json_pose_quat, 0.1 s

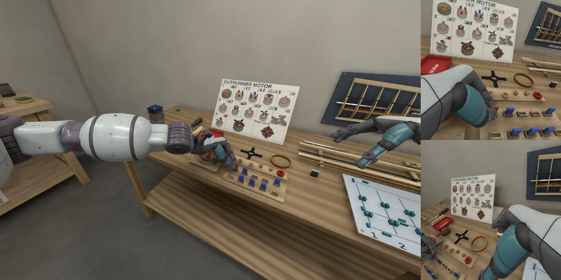R 773 -146 177, -18 65 -74, 97 26 -1, 119, tips 21 -14 152, 30 130 154, 6 130 155. L 701 183 30, 9 -66 -75, -99 -16 2, 0, tips 21 -48 153, 25 -68 154, 9 -54 90. Base. Head 29 32. Camera 253 43 438, 74 40 -54, 48 -88 0
{"right": {"position": [0.773, -0.146, 0.177], "rotation": [0.290, -0.570, -0.737, -0.217], "gripper": 0.119, "thumb": [0.021, -0.014, 0.152], "index": [0.030, 0.130, 0.154], "middle": [0.006, 0.130, 0.155]}, "left": {"position": [0.701, 0.183, 0.030], "rotation": [0.236, 0.715, -0.603, 0.265], "gripper": 0.000, "thumb": [0.021, -0.048, 0.153], "index": [0.025, -0.068, 0.154], "middle": [0.009, -0.054, 0.090]}, "base": [0.000, 0.000, 0.000], "head": [0.498, 0.567]}

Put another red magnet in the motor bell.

{"left": {"position": [0.701, 0.183, 0.035], "thumb": [0.022, -0.060, 0.148], "index": [0.027, -0.058, 0.150], "middle": [0.009, -0.054, 0.086]}, "head": [0.496, 0.567]}
